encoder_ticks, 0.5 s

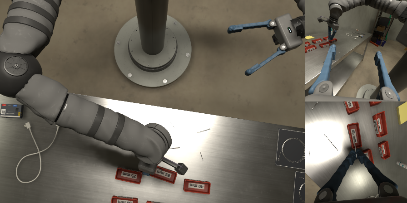R joints 106 31 -124 88 -113 72 -14, 657 -222 927, 29 -11 -95, 75 -60 30, 1. L joints 10 37 0 117 -90 92 -85, 414 141 1054, 1 -99 -12, -100 -1 -1, 124. Camera 568 -181 1808, -12 3 -99, 32 95 -1
3259,2399,635,3044,765,2862,1885,1,2164,2475,2044,3378,1029,3094,1086,124

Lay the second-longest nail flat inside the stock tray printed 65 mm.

3215,2350,659,2905,840,2829,1641,0,2164,2474,2045,3378,1030,3094,1086,124
